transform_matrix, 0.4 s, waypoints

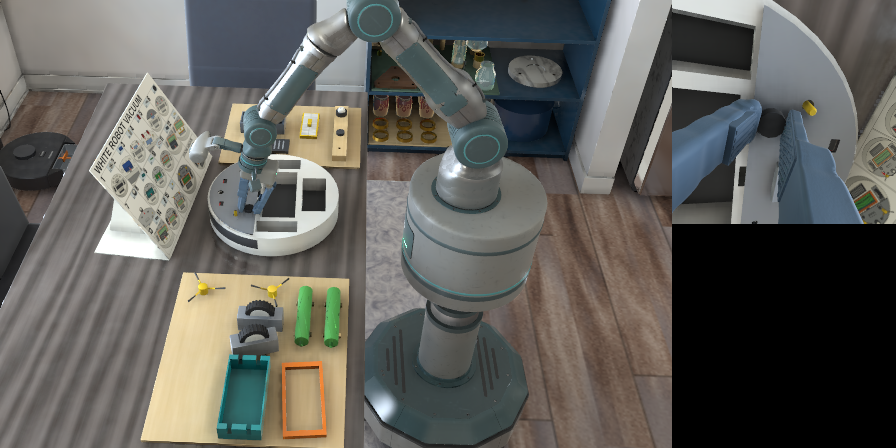R 566 28 843, 20 -2 -98, 97 -10 20, 22. Base. Camera 337 1475 2103, 0 -74 -67, -100 -2 2
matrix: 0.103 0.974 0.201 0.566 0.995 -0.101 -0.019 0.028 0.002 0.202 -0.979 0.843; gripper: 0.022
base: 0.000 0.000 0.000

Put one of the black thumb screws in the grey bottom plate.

matrix: 0.729 0.671 0.135 0.562 0.684 -0.715 -0.144 0.022 0.000 0.197 -0.980 0.842; gripper: 0.012
